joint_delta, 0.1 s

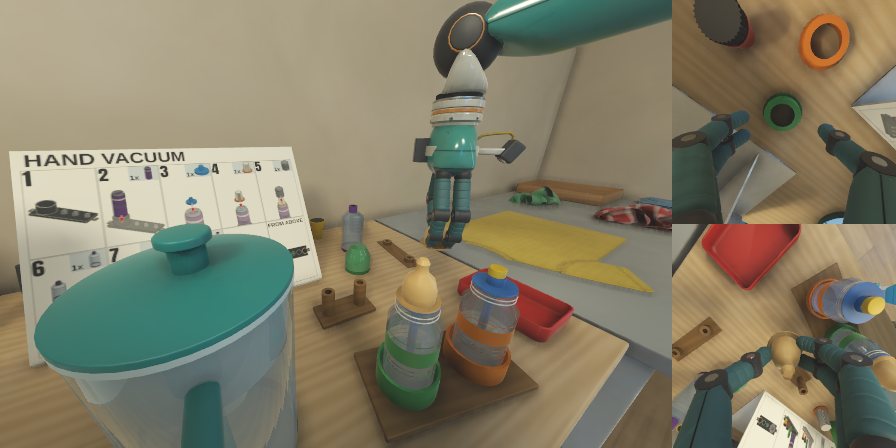R joints 96 59 -84 94 98 -80 -110, 498 -190 931, -3 0 -100, -96 28 3, 25, tips 0 -21 145, 12 21 146, -12 21 146. L joints 99 94 -117 118 -91 55 11, 353 402 844, -2 2 -100, 87 -49 -3, 75, tips 0 47 145, 12 -46 147, -12 -46 147. Torso joints 472. Base. Head -5 21. Camera 200 -9 1062, 93 -9 -35, -10 -100 0

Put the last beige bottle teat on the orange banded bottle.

R516565514632517486572485t500505499i500496499m500494498 L500500500500500500500501t500501500i500500500m500500500
